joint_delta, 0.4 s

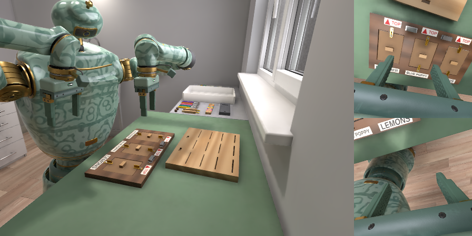R joints 149 45 -103 140 160 -100 100, 323 -168 168, -15 -5 -99, 33 -95 0, 84. L joints 121 26 -82 115 145 -120 152, 452 66 159, 2 -1 -100, 35 -94 1, 70. Torso joints 145. Base. Camera 926 -443 377, -53 78 -34, 82 57 2

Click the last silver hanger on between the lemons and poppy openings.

R500499500500499500500500 L533520496520537504502500 B500500500
